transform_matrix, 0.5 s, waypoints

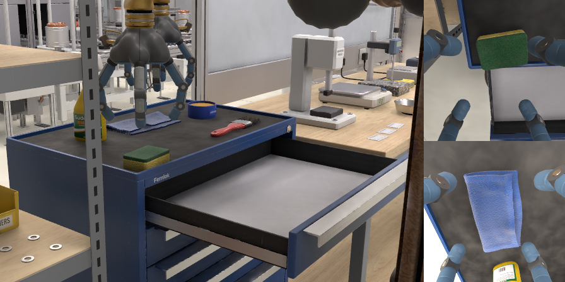R 788 -164 1084, 0 0 -100, -59 81 0, 130, tips 0 -75 180, 77 0 180, 0 74 180, -79 0 180. L 533 179 1085, 0 1 -100, 67 -74 -1, 115, tips 0 67 179, 67 0 179, 0 -67 179, -67 0 179. Camera -304 1051 1356, 57 -77 -27, -80 -60 1
right matrix: -0.806 -0.592 0.003 0.788 -0.592 0.806 -0.002 -0.164 -0.001 -0.004 -1.000 1.084; gripper: 0.130; thumb: 0.000 -0.075 0.180; index: 0.077 0.000 0.180; middle: 0.000 0.074 0.180; ring: -0.079 0.000 0.180
left matrix: 0.740 0.673 -0.003 0.533 0.673 -0.740 0.007 0.179 0.002 -0.007 -1.000 1.085; gripper: 0.115; thumb: 0.000 0.067 0.179; index: 0.067 0.000 0.179; middle: 0.000 -0.067 0.179; ring: -0.067 0.000 0.179

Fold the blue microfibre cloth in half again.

right matrix: -0.806 -0.592 0.003 0.788 -0.592 0.806 -0.002 -0.164 -0.002 -0.004 -1.000 1.084; gripper: 0.195; thumb: 0.000 -0.112 0.179; index: 0.145 0.000 0.159; middle: 0.000 0.110 0.179; ring: -0.142 0.000 0.160
left matrix: 0.740 0.673 -0.003 0.533 0.673 -0.740 0.006 0.179 0.002 -0.007 -1.000 1.085; ring: -0.068 0.000 0.179
